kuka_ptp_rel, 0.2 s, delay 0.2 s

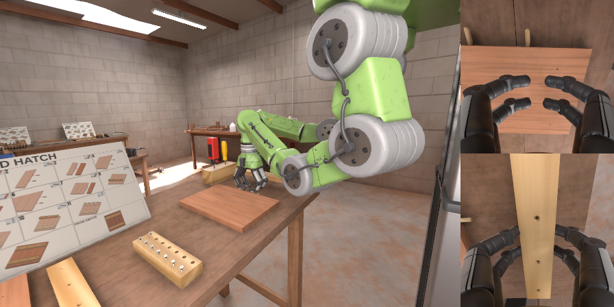R joints -3 -12 80 37 132 132 -134, 521 -176 53, 0 0 -100, -3 -100 0, 43, tips 18 -29 146, 18 30 146, -18 30 146, -18 -29 146. L joints -25 -16 62 71 111 159 136, 433 32 58, 0 0 -100, -100 1 0, 18, tips 19 17 131, 18 -17 131, -18 -16 131, -18 16 130. Torso joints 690. Base. Camera -12 627 364, 65 -73 -21, -75 -66 -6

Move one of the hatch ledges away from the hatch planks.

R: PTP_REL {A1 0.53, A2 0.19, A3 -2.82, A4 0.94, A5 1.84, A6 -2.87, A7 1.32}
R: GRIP(28.1)
L: PTP_REL {A1 0.02, A2 -0.08, A3 0.01, A4 0.08, A5 0.01, A6 -0.01, A7 -0.01}
L: GRIP(18.0)
